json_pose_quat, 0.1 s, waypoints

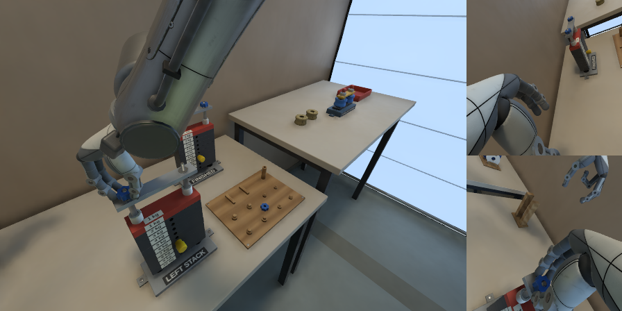R 431 136 304, 1 -1 -100, 41 91 0, 23, tips 15 29 134, 26 67 135, 6 69 136, -11 47 60. L 534 419 373, -1 0 -100, -91 42 0, 62, tips 12 -12 134, 26 -90 135, 7 -90 135, -11 -43 71. Base. Head -11 36. Camera 139 -13 572, 79 -16 -59, -19 -98 0
{"right": {"position": [0.431, 0.136, 0.304], "rotation": [0.005, 0.211, 0.978, -0.003], "gripper": 0.023, "thumb": [0.015, 0.029, 0.134], "index": [0.026, 0.067, 0.135], "middle": [0.006, 0.069, 0.136], "ring": [-0.011, 0.047, 0.060]}, "left": {"position": [0.534, 0.419, 0.373], "rotation": [0.004, 0.537, -0.844, 0.000], "gripper": 0.062, "thumb": [0.012, -0.012, 0.134], "index": [0.026, -0.090, 0.135], "middle": [0.007, -0.090, 0.135], "ring": [-0.011, -0.043, 0.071]}, "base": [0.000, 0.000, 0.000], "head": [-0.191, 0.625]}

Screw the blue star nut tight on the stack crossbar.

{"right": {"position": [0.431, 0.135, 0.304], "rotation": [0.004, 0.014, 1.000, -0.002], "gripper": 0.034, "thumb": [0.014, 0.023, 0.134], "index": [0.026, 0.075, 0.135], "middle": [0.006, 0.077, 0.135], "ring": [-0.011, 0.046, 0.063]}, "left": {"position": [0.536, 0.418, 0.372], "rotation": [0.002, 0.543, -0.840, 0.001], "gripper": 0.061, "middle": [0.006, -0.092, 0.135]}, "base": [0.001, 0.000, 0.000], "head": [-0.194, 0.624]}
